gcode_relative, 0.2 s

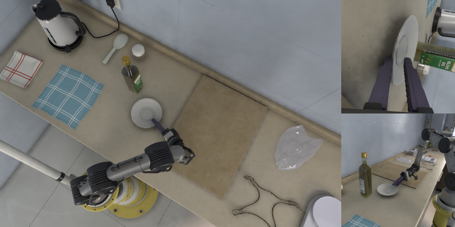R 374 -48 26, 31 85 -42, 14 40 91, 19. Camera 170 -264 1138, 24 15 -96, 51 -86 -1

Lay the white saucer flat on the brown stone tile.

G91 G1 X0.0 Y0.0 Z0.0 A0.0 B0.0 C-0.2 S2.8
